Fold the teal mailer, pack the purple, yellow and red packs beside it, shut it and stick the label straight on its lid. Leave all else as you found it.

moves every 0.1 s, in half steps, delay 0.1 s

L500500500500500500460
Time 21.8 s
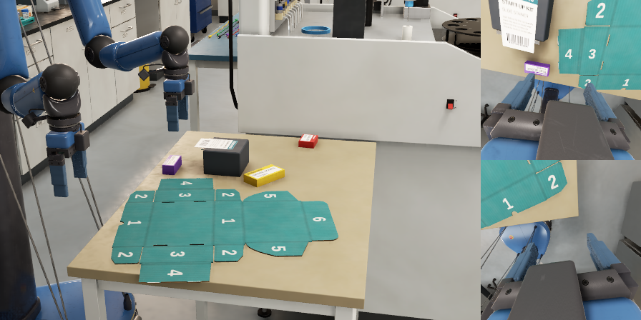C522 R403644582500600500485500401094e355609642 L451643685500600500485500401094e391603735

R509506527499484498500 L511506501496516493460
R521516571497460497500 L525514500488538483460
R527522598494446496500 L533518504484552476500
R528522607494442496500 L535520505483558474460
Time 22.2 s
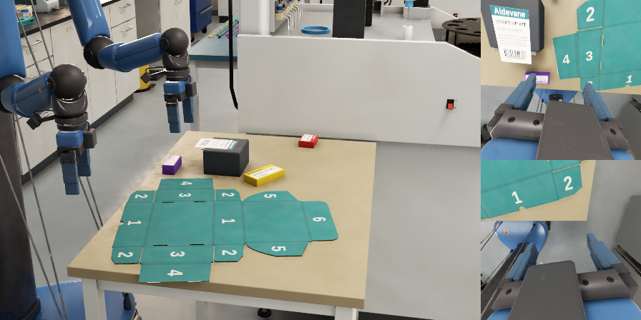C522 R407647595502600498510498401094e349609649 L456646685510599492461496408074e388605738

R530522606496440495500 L537520503483558474460
R531524603496440495500 L535520499483556474460
R531526603496442495500 L533520498485556473460
R531526603496442495500 L533518498485558473469
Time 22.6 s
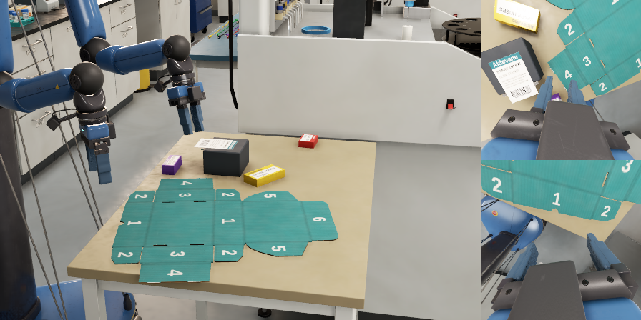C522 R413652618506600496552493415094e339609655 L463651685521594472425498434017e385607744

R529524604496440495500 L533518498483558474500
R530524606496440495500 L531518498483556474500
R532524605498442494500 L530518501483558474500
R532524605498442494500 L528518502484558476500
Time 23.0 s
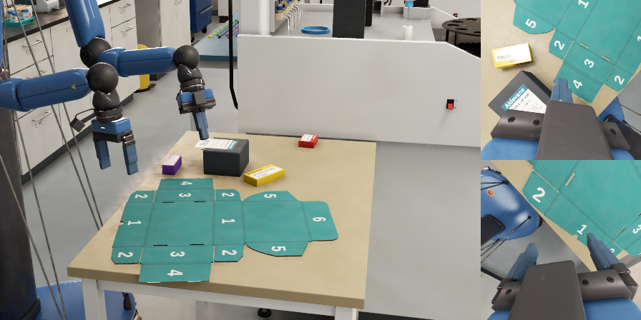C522 R420658641512599496584488446094e334608651 L470655685521585451404508473000e385607747

R532524607496440495500 L521512501489542480500
R532524605497440497500 L510504499494518489500
R532524605497442497500
R532522605498442494500
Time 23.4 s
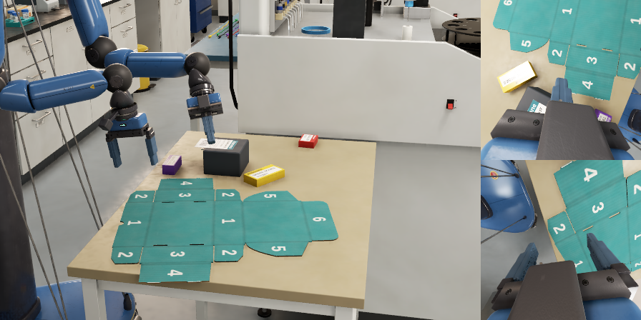C522 R427663664515599499598485489094e340609648 L473656685519580443402516490000e388606748

R521516579499456496500
R510506537
hold
R501500497502500499500
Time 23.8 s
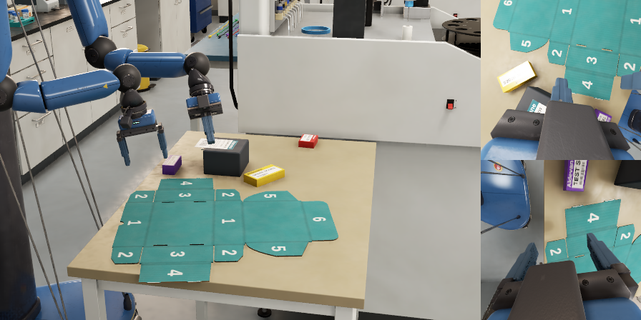C522 R430665675517599501598483508094e344609648 L473656685519580443402516490000e388606748

hold
R500500500
B501496500
B502487499
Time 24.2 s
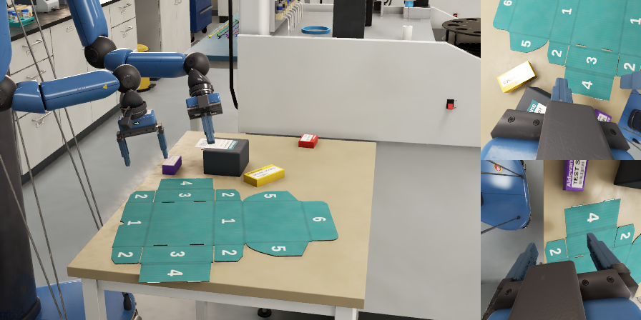C522 R430666674517599501598483508094e344609647 L473656684519580443402516490000e388606747

B504475497
B507464496
B509454495
B509446494
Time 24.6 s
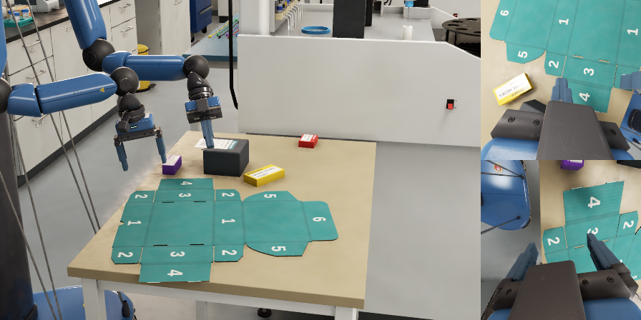C522 R430665659517599501598483507094e344609633 L473656669518579442402516491000e388606732

B510441494
B510440494
B510442494
B509446494
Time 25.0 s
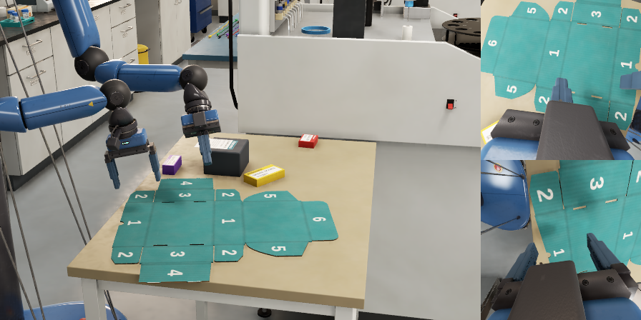C522 R429666629517599501598483505094e342609606 L473656638517580442402516493000e389606704

B509452495
B507460496
B505470496
B503482498
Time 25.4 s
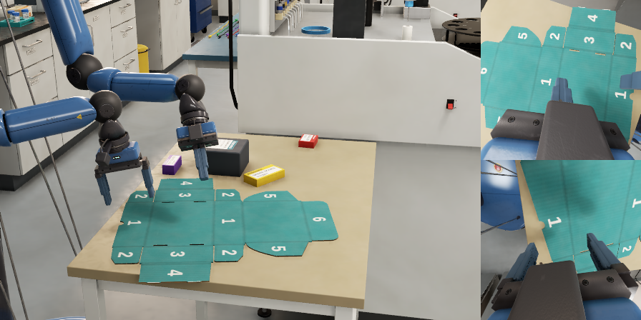C522 R428666608517599501598483504094e341609587 L472657617516580442401516495000e389606685

hold
hold
hold
hold
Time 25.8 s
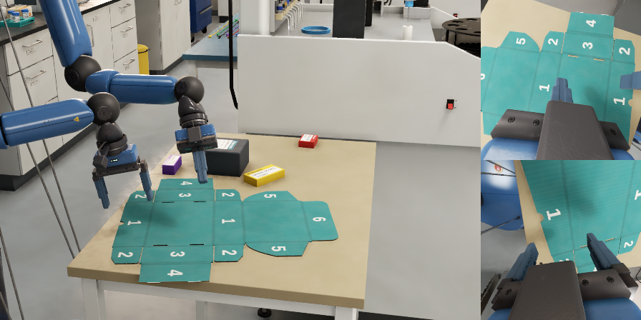C522 R428666608517599501598483504094e341609586 L472656617516580442401516495000e389606683

hold
hold
hold
hold
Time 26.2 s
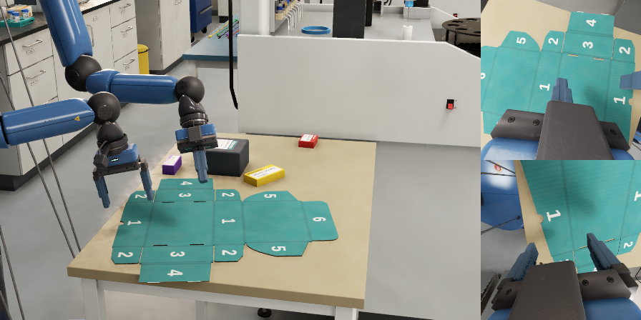C522 R428666607517599501598483504094e341609585 L472656616516580442401516495000e389606683

hold
hold
R503532497499500504500 L500538500
R504560492500500506500 L501576496
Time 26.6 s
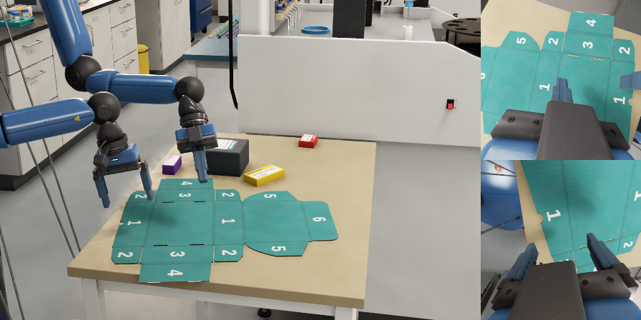C522 R428668608516599500599484504094e342609586 L472660617516580442402516495000e390606683

R503542495499500504500 L500588494
R502512499 L501584496
L500570500
L499552503
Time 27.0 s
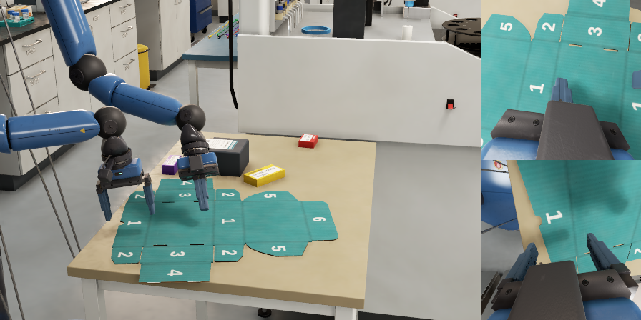C522 R429674607514599500599486504094e344609586 L472678615516580442401516495000e394605681

L499536503
L498524501
L500514500
L500514500503500501500
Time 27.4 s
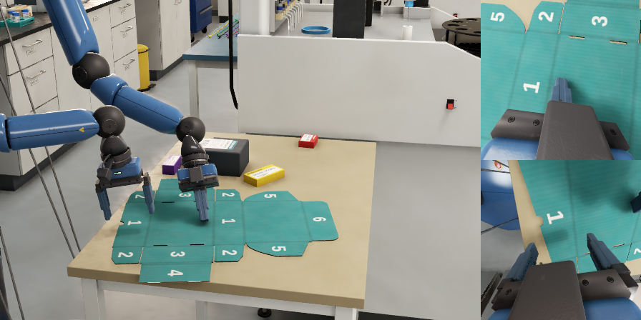C522 R428674607514599500599486504094e344609586 L472682616517579441402517494000e396604680

hold
hold
hold
hold
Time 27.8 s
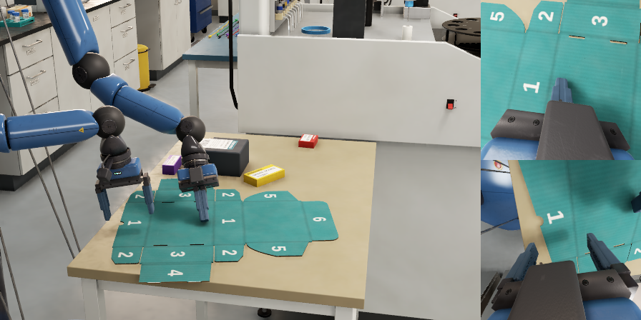C522 R428674607514599500599486504094e344609586 L472682616517580442402516494000e396604680

hold
hold
R508502498
hold
hold
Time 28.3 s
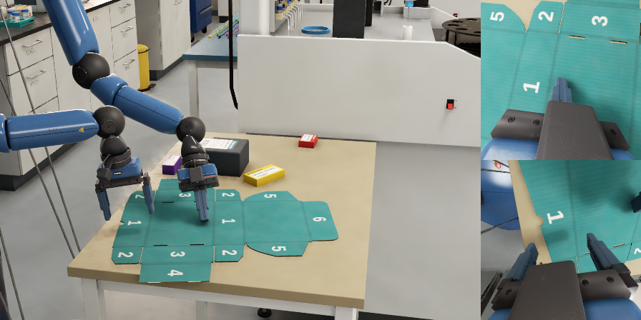C522 R429674607514599500599486504094e344609586 L472682616517580442402516494000e396604680

hold
R506520498500500506500 L500518500
R510540497501500510500 L500520500
R512542498501500508500
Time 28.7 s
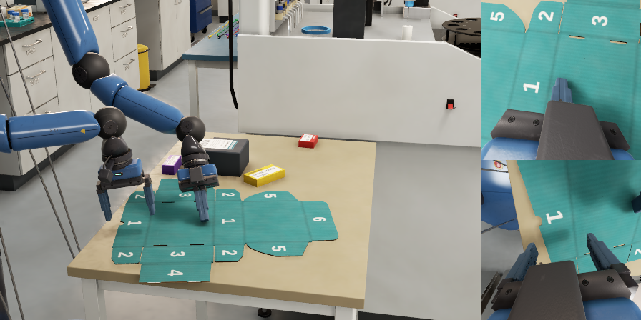C522 R429677607511599500599489504094e347609587 L472682616517579442402517494000e396604680

R512536498500500506500
R510528499500500506500
R508522498499500504500
R510512499
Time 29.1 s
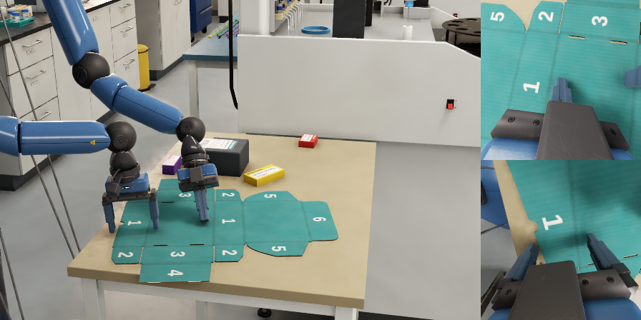C522 R431684607506600500600494504094e352609588 L472682616517579441402517494000e396604680

R515506500
R519506500
R521506500
R519502500
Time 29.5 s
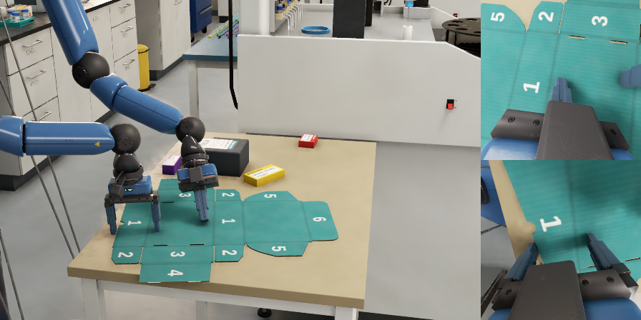C522 R431684607504600500600496504094e354609589 L472682616517579441402517494000e396604680

R518498498
R516492499501500489500
R515486501501500485500
R511480501500500481500
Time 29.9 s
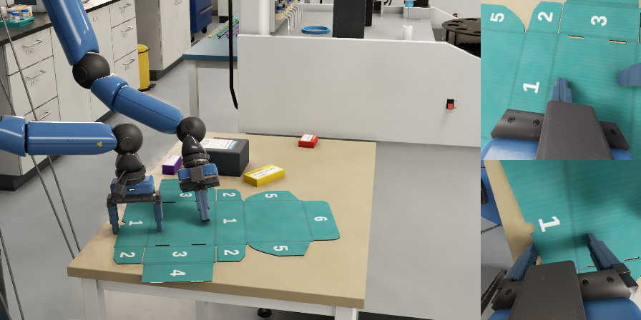C522 R433683607508600500600492504094e352609588 L473682616517579442402517494000e396604680

R511474501501500479500
R513470502501500479500
R517464501501502479500
R525460500
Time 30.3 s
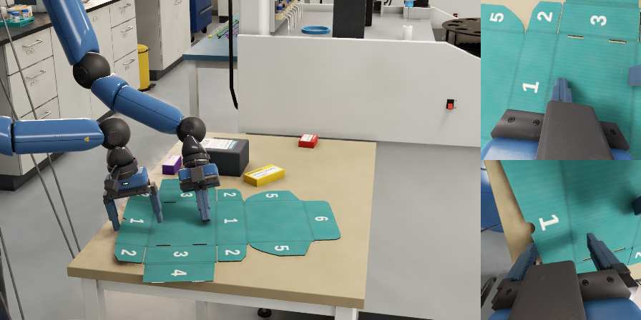C522 R433678607521598500598479504094e344609586 L473682616518579442402518494000e396604680

R534458502 L491522499
R532466502
R534472502
R535478499
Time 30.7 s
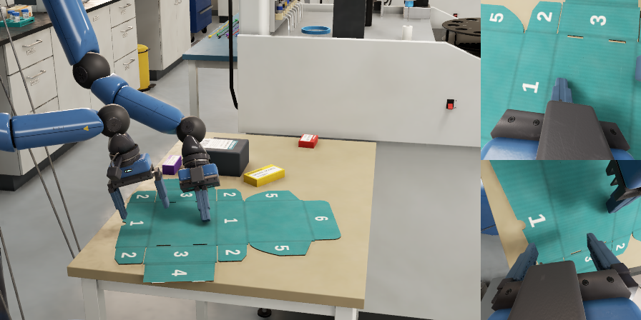C522 R440670607525597501597475503094e349609587 L473682616518579442402517494000e396604680

R537484498
R538490500
R538494500499500498482
R532502500499500492500
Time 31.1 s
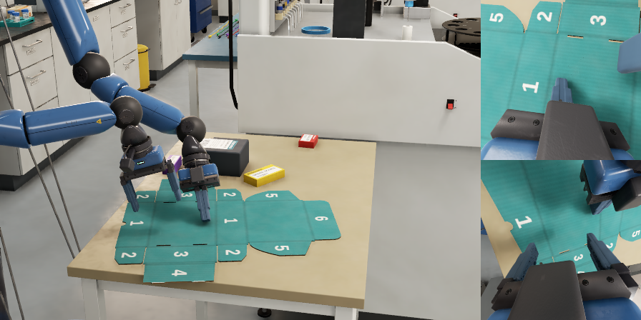C522 R447666608526597501597474503094e356609589 L473682616518579442402517494000e396604680

R527508500501500485464
R521518500502498480500
R516526499501500479460
R510532499501500479466
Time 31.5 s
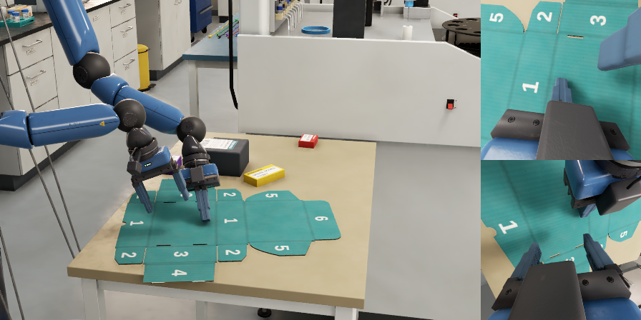C522 R452669608537593501593463504067e353609588 L473682616518579442402517494000e396604680

R506534498500500481468
R504536499
R506534500
R510528499501500504500
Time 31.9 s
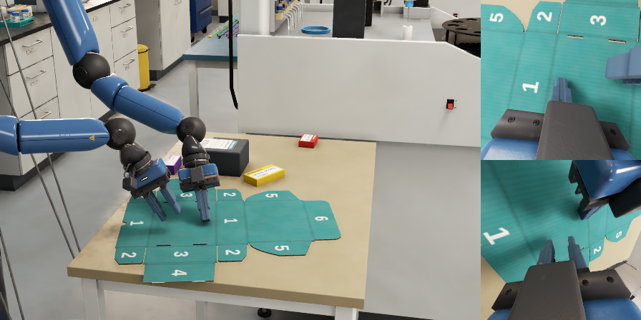C522 R453676608547588501588453503028e350609588 L473682616518579442402518494000e396604680

R510522499500500506500
R508514499499500504500
hold
hold
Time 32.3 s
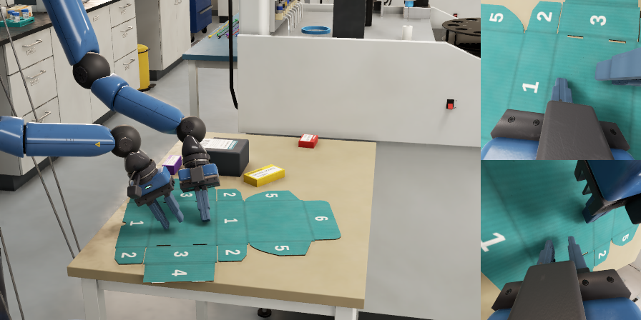C522 R454680608544590501590456504028e353609589 L473682616518579442402517494000e396604680

hold
hold
R501500497501500502500
R495486497499500504500
R489470497501500508506
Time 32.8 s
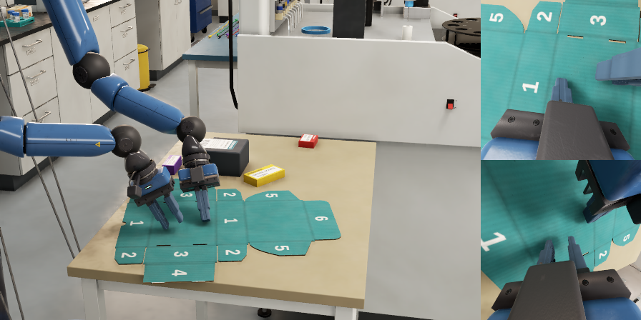C522 R454678608543590501590457504028e353609589 L473682616518579442402517494000e396604680

R480460498500500515500
R472458498500500519522
R464466499499500521500
R458478495499500523523
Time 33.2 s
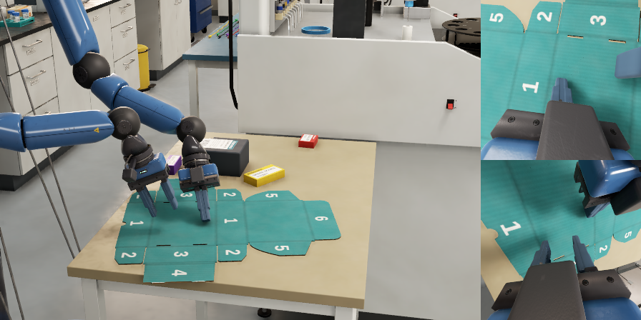C522 R447670608531595501595469504050e352609588 L473682616518579442402518494000e396604680

R459486484500500519500
R466490473499500511500
R481496479
hold
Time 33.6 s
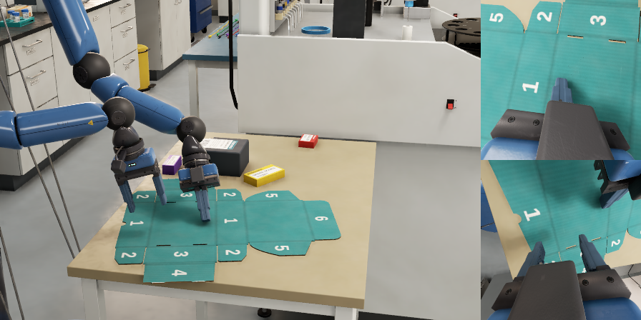C522 R439667604523597500597477504066e348609587 L473682616518579442402518494000e396604680

hold
hold
hold
R473530509499498511528 L493526498
R447560517500498521500 L493528498
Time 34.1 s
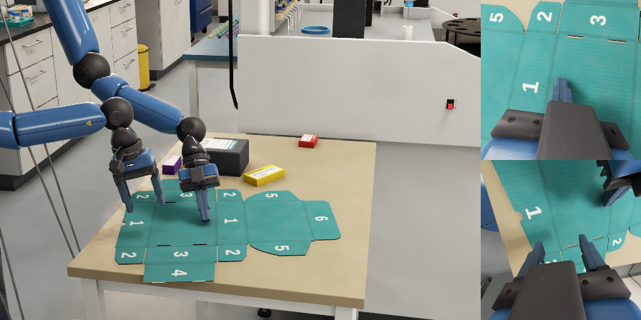C522 R437669605520598500598480504066e348609587 L473682616518579442402517494000e396604680

R462572512500500521500 L493530498
R493566504499500517500
R509550501500498513500
R512532498
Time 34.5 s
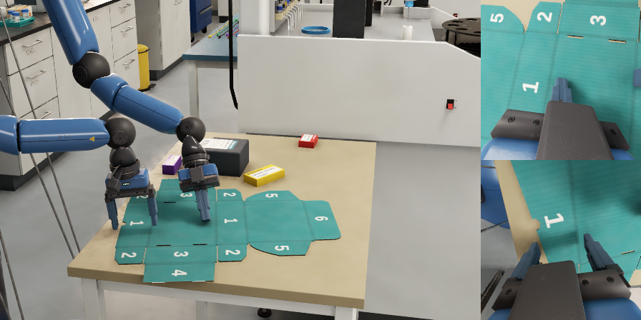C522 R432683607507600500600493505094e352609588 L473682616518579441402518494000e396604680

R512516498501500502500 L491530499
R514506498
R518506498 L489530499
R523504499 L489530497
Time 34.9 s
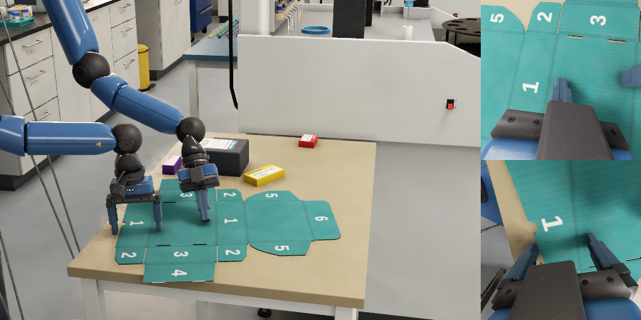C522 R433684607505600500600495505094e355609589 L473682616518579441402518494000e396604680

R521502500 L487530498
R518498498 L485530499
R518492498501502489500 L482530497
R519484500501502483500
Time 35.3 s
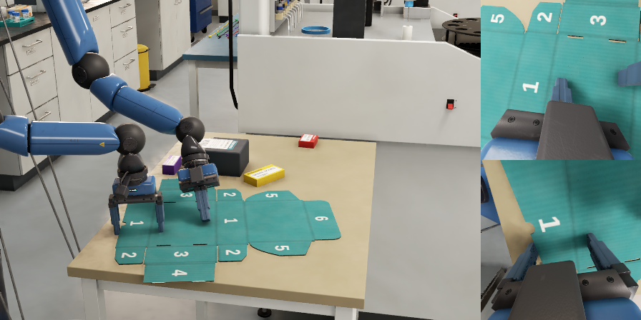C522 R434684606505600500600495505094e355609589 L473682616519579441402519494000e396604680

R517478501501500479500 L480530498
R519474500501500479500
R521468501501500477500
R523464501503500476500
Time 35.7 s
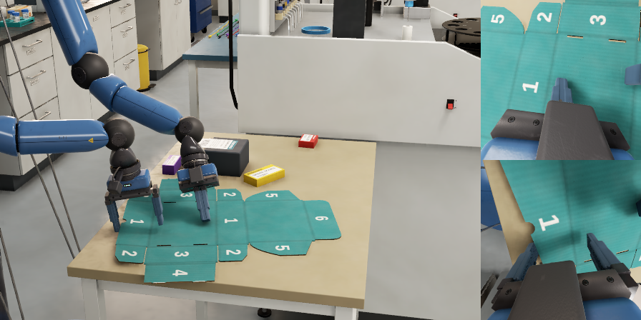C522 R434679606518598500598482505094e347609587 L473682616520579442402520494000e395604680

R523474501503500482500
hold
hold
hold
R530482501
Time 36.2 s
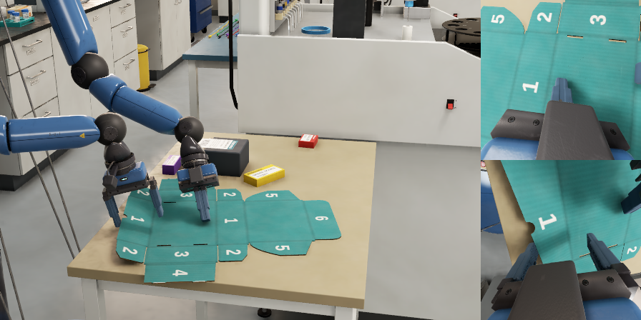C522 R434677607522597501597478505094e345609587 L473682616520579442402520494000e395604680

R540468502
R551462501501500491500
R558466502
R561476501 L482530497
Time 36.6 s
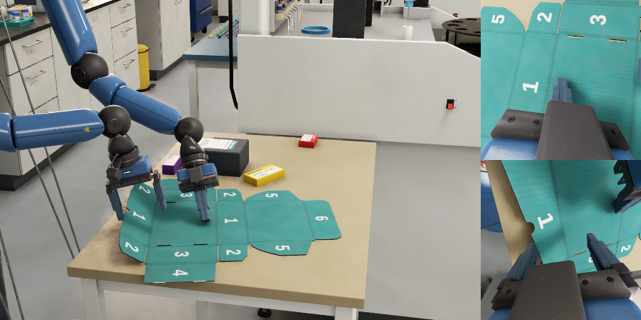C522 R438670607521598501598478506094e350609588 L473682616520579442402520493000e395604680

R561484501
R559496502 L485530499
R555506501501500489482
R547516502501500483500 L487530498
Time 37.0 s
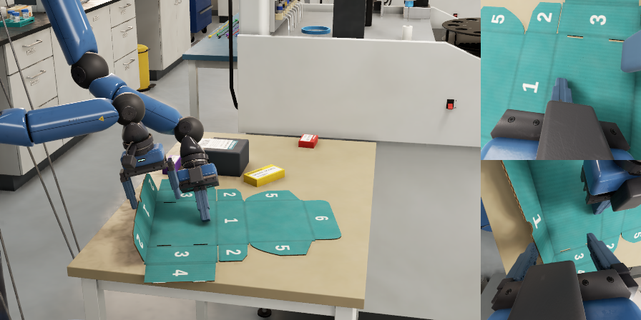C522 R447664607522598501597478506094e358609589 L473682616520579442402520494000e396604680

R538526500501502477464
R527538500502502474500 L489530497
R519546500502500472470
R508550499501500477500
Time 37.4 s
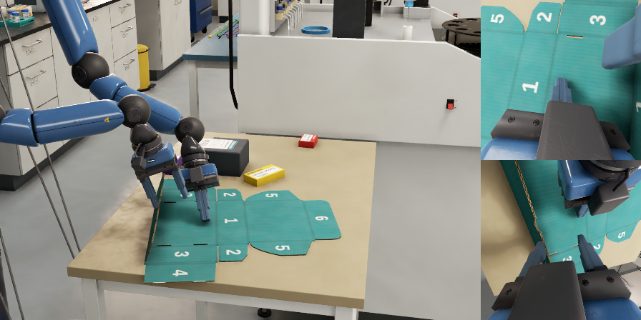C522 R454667608535594502593465505049e355609589 L473682616519579441402519494000e396604680

R508540498501500479486 L489530499
R505540496500500487500
R510540497
R510546497499500504500
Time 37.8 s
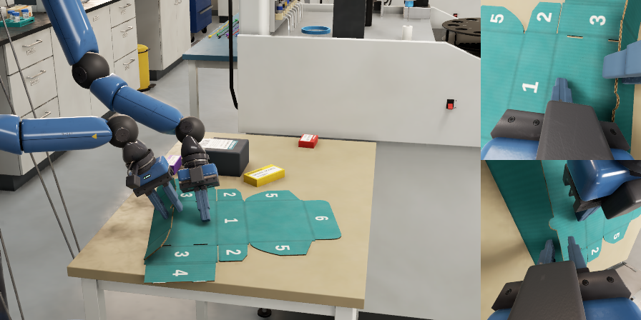C522 R455673608547588502588453505026e352609588 L473682616519579441402519494000e396604680

R510548497501500508500
R505544496501500508500
R505542496
hold
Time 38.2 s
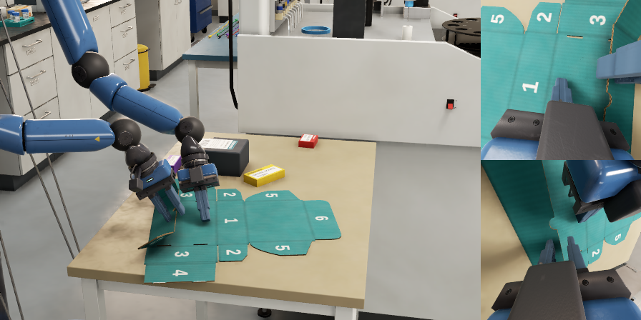C522 R456675608546589503589454505026e354609589 L473682616519579441402519494000e396604680

hold
R501536496
R499530496
R490512495499500509500
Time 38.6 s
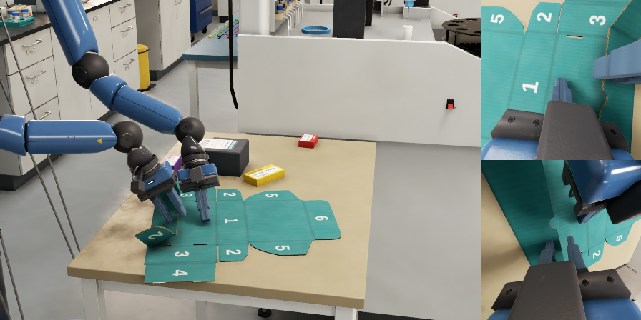C522 R457677608545589503589454505025e355609589 L473682616519579441402519494000e396604680

R480492496500500513508
R473474496499500515500
R472462497498502520522
R467464496499500523500
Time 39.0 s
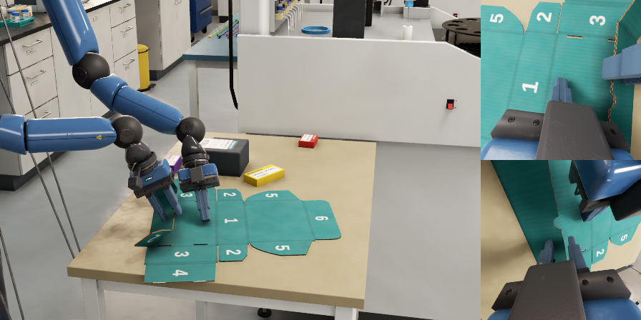C522 R452673608537593501593463505033e353609589 L473682616518579441402518494000e396604680

R460476494500500525525
R460484481500500519500
R465490471
R479496480499500504500
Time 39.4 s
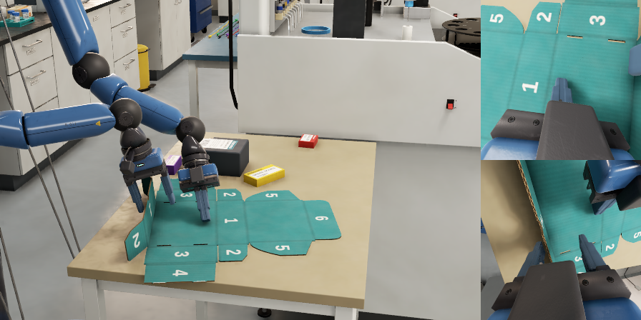C522 R443667605524597501597476506066e350609588 L473682616518579441402518494000e396604680

hold
hold
hold
hold
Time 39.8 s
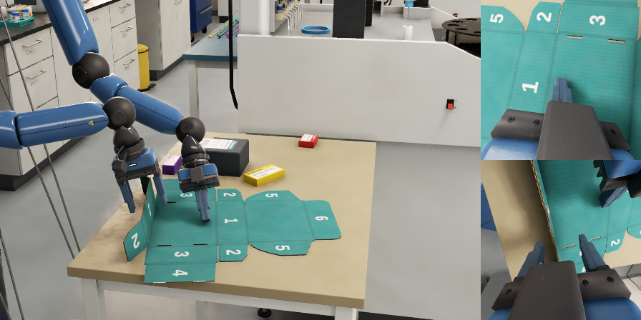C522 R441667604522597501597477506066e350609588 L473682616518579441402518494000e396604680

hold
R505504496
hold
hold
hold
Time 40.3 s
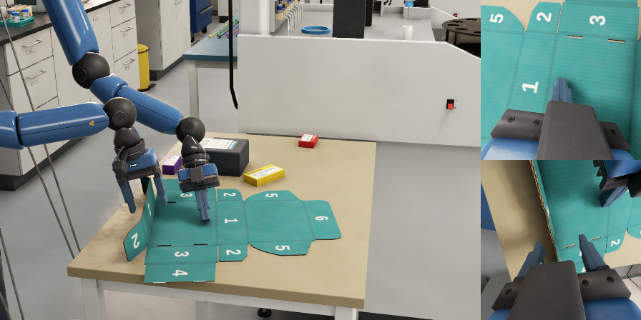C522 R441667603522597501597478506066e350609588 L473682616518579441402518494000e396604680

R491486486501500502506 L490496501502492508500
R479472473 L489468506504478511540
R466476460 L495460510504456511540
R453490452 L493476517505440515540
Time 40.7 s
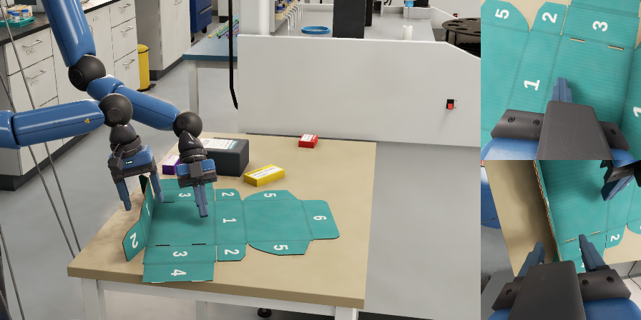C522 R437663598521598501598479505072e345610587 L472677617523581447403512477002e389606682

R448496450 L490490522506430517540
R450496449 L495496523505428515540
R454498448 L495502523503428516540
R456502449499500503500 L495504523504426518535
